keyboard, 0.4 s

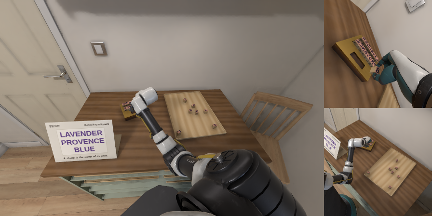R -111 525 590, 12 93 34, -66 -18 73, 9, tips 15 31 124, 16 64 125, 7 45 63, -10 43 56, -22 42 51. Base. Head -40 42. Camera 1470, 1 69 72, 100 -2 0

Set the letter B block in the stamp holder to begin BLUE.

> a27 f3 s5 i1 e11 j1 x9
